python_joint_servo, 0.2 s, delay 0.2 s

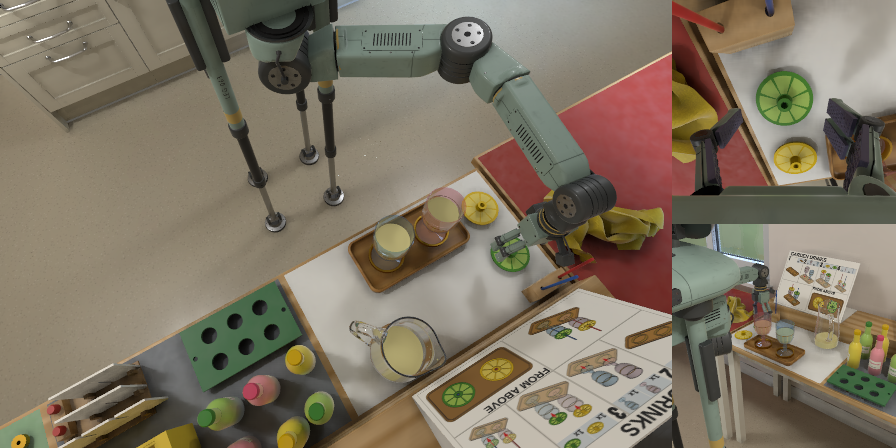R joints -66 96 94 70 83 88 7, 767 320 66, 0 0 -100, -20 -98 0, 101. Torso joints 604. Base. Camera 841 -172 905, -34 15 -93, 44 90 -1
arm.servo_j([-1.146, 1.681, 1.646, 1.227, 1.442, 1.538, 0.122])
arm.gripper.move(0.101)
torso.move(0.604)
base.move(0.000, 0.000, 0.000)

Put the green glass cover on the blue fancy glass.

arm.servo_j([-1.143, 1.639, 1.678, 1.230, 1.472, 1.495, 0.118])
arm.gripper.move(0.043)
